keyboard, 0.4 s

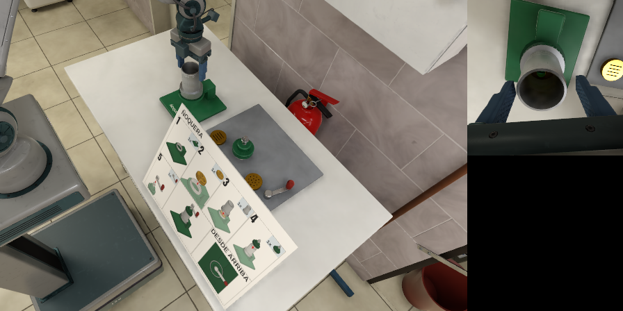R -65 669 701, 0 100 -1, 79 -1 -61, 74. Base. Camera 841, 8 85 52, 100 -9 0

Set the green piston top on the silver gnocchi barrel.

> d11 r57 s23 q31 j1 B 0 0 0.1
